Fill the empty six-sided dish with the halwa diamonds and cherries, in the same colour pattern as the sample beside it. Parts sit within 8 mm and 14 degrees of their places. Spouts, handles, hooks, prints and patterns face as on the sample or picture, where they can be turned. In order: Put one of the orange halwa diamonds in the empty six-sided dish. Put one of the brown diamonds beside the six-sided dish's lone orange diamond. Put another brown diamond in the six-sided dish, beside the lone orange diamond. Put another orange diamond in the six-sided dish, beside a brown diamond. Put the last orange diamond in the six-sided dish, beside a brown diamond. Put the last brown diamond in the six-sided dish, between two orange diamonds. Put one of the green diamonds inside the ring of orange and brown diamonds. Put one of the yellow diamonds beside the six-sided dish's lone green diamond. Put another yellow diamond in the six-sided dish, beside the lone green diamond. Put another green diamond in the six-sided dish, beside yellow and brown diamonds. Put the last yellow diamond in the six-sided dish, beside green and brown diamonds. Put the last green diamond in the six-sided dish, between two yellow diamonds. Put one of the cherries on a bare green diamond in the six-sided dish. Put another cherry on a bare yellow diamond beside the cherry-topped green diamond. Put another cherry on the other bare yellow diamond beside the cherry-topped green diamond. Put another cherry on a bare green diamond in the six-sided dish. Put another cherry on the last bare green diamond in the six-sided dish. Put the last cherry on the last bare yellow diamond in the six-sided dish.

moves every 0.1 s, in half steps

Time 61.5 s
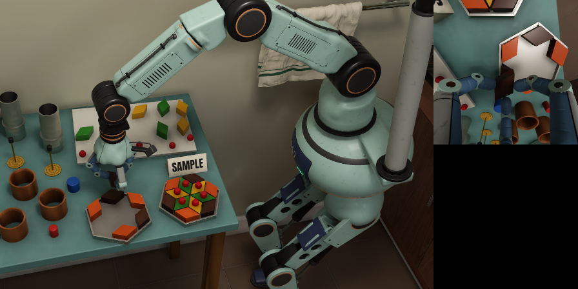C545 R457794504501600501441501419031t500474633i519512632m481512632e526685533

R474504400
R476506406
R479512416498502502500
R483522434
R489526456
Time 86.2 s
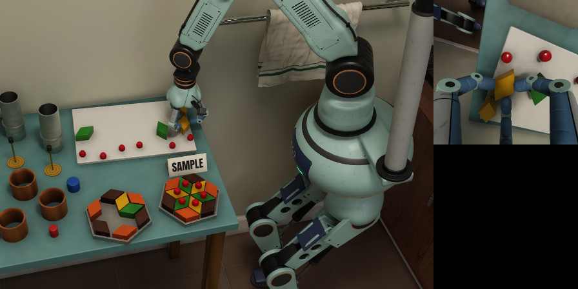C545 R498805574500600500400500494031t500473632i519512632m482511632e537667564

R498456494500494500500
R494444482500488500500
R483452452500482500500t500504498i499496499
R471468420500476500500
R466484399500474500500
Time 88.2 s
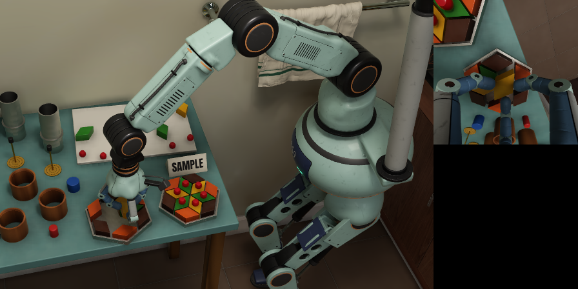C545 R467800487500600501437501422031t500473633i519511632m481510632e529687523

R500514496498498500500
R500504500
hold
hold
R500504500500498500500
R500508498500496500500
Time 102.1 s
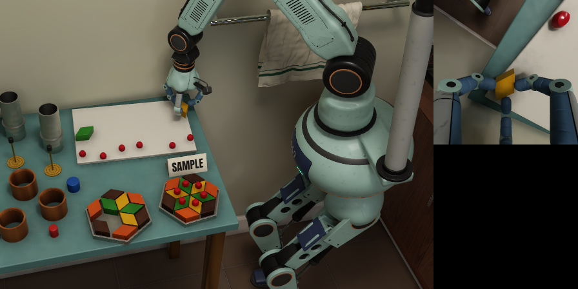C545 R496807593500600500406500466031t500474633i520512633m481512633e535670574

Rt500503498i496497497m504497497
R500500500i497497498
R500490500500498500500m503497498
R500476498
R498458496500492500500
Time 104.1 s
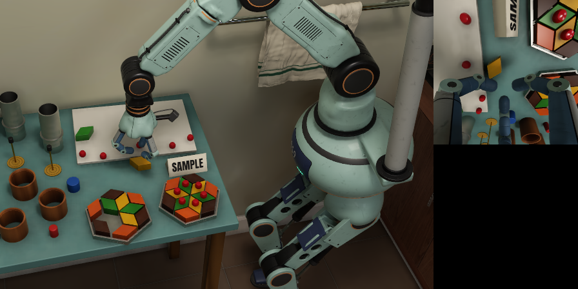C545 R469794528500600500477500403026t500477631i518509632m482507631e533673544

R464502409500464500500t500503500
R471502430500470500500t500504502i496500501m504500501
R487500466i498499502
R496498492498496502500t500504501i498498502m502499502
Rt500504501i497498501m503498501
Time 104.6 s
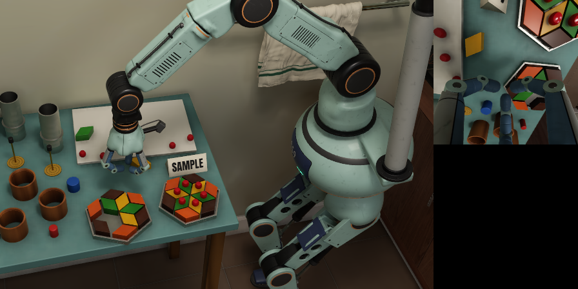C545 R464794516500600500495500400016t500483632i513508633m487507632e529678537

Rt500505500i496498500m504498500
Rt500505500i495497500m504498500
R500500500t500499500i501500500m500501500
Rt500485501i514508500m485509500
Rt500482500i517510500m483510500
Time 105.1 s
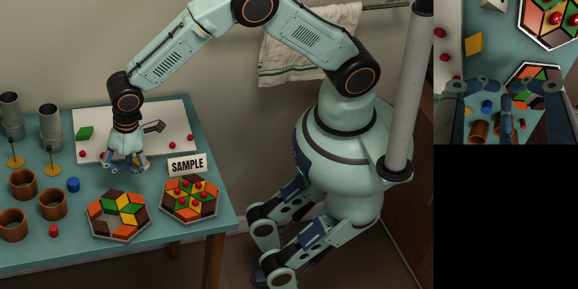C545 R464794516500600500494500400025t500478633i517510633m483510633e529678537

Rt500487500m486508500
hold
hold
hold
hold
R504500514
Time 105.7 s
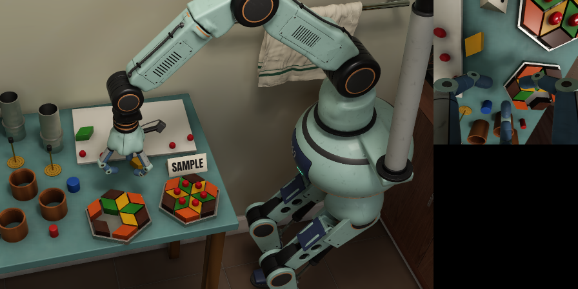C545 R464794516500600500494500400046t500469633i527515633m473516633e529678537

R507500530
R513500552500504500500
R519502570500508500500
R523516578500512500500
R523532576500514500500
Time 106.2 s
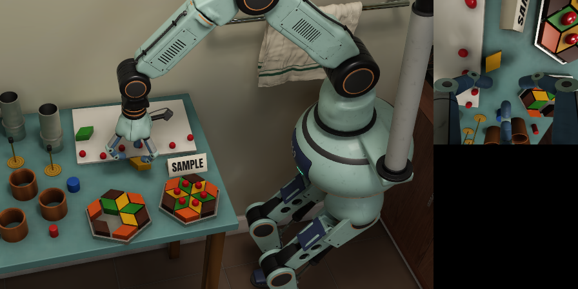C545 R468795531499600500489500401046t500469633i527515633m473516633e531674544

R513548548502514498500
R506556518502514498500
R500546502
R500530500500504500500
R500514500
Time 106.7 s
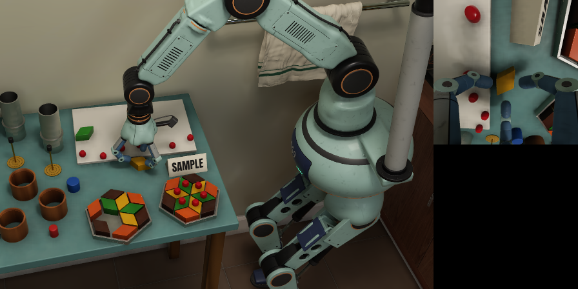C545 R470807538501600500480500402046t500469633i527515633m473516633e526679546

R500504500
R500500500
hold
R500502500t500504500i495497500m504497500
R500508500500502502500
R500514500500504502500t500504500i495497500m504497500
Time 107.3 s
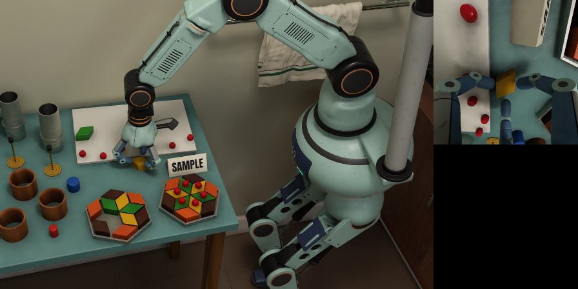C545 R470809538500600500478500402038t500472633i523513633m476513633e526680546

R502510500t500506500i495497500m505497500
Ri495497500
Ri495497500m505498500
R500502500t500500498i497498498m503498498
Rt500502497i495497496m505497496
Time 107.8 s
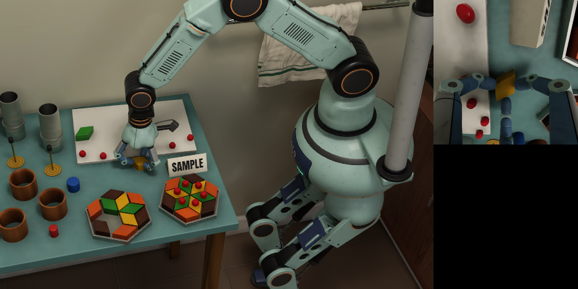C545 R470810538500600500478500403032t500475633i520512634m480512633e526681546

hold
Rm503497497
Ri497497498m502497498
R500498500t500502499i500497499m500497499
R500488500
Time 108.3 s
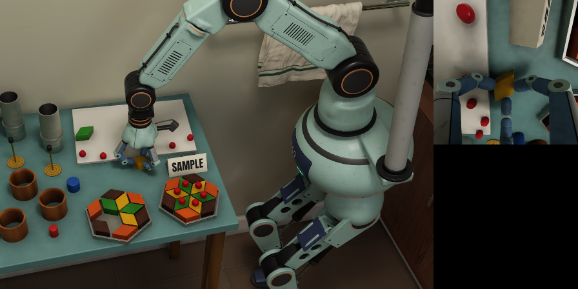C545 R470809538500600500478500403031t500474633i518511632m481512632e526681546

R500476500t500503499
R500456500500494500500
R498440494500488498500
R487442466500480498500
R475454434500474500500t500504498
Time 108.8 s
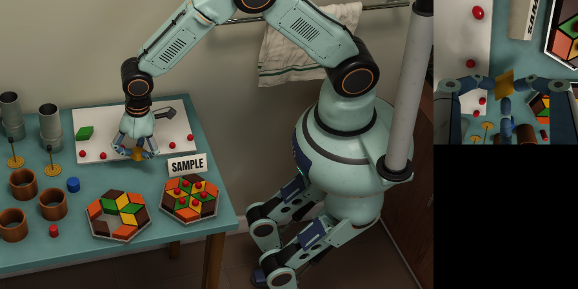C545 R469797533500600500489500401031t500474633i519511632m480511632e530675546

R468472407500472500500
R466488399500472500500m501497499
R464498397500472500500i498497499
R462500397500472500500
R464504397498470500500m502497499
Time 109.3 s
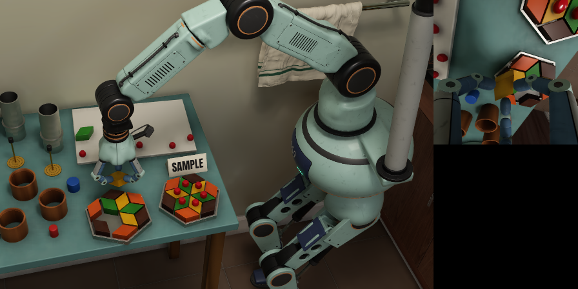C545 R459794506501600501516501401031t500474633i519511632m480511632e527683533

R468508403498470500500i498497498
R473518420498474502500
R479526442500480502500
R487528466500486502500
R494524486
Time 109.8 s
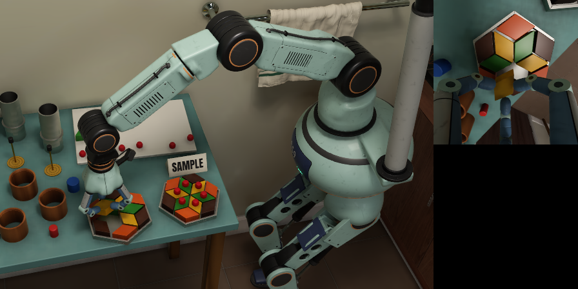C545 R453800489500600501534501406031t500474633i519511632m480511632e522697523

R498514496498498500500
hold
hold
hold
R502504502
R502508502
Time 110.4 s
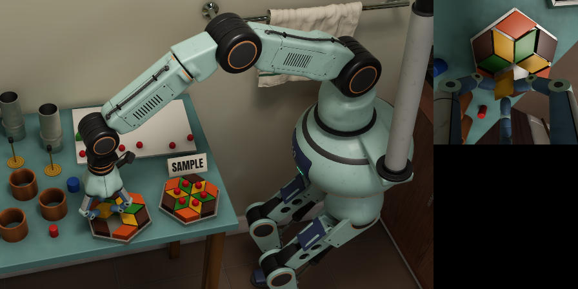C545 R453801489500600500535500406031t500474633i519511632m480511632e522699523

R500512502500498500500
R500516502
R500518500
R500520500
R500518500
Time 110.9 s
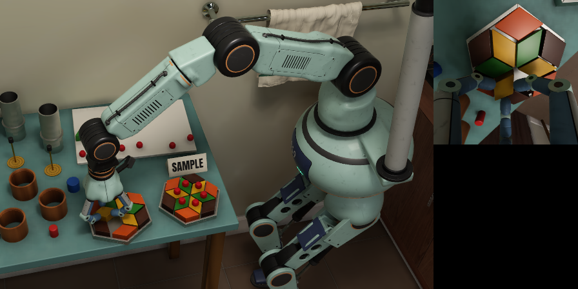C545 R453806489500600500536500407031t500474633i519511632m480511632e521701523

R500514500
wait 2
R500500500
hold
Rt500503498i499498499m501498499
Rt500501500i500499500m500499500
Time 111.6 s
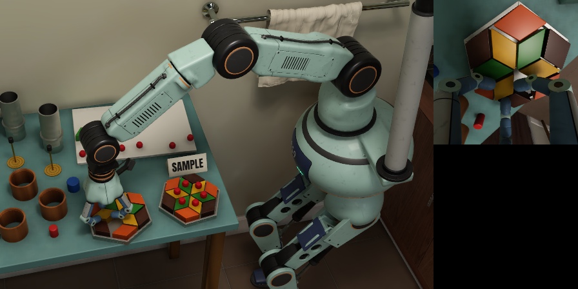C545 R453807489500600500536500407031t500474633i519511632m480511632e520702523

Rt500499500i501501500m499501500
Rt500497500i503502500m497502500
Rt500495500i504503500m496503500
Rt500498500i505503500m496502500
hold
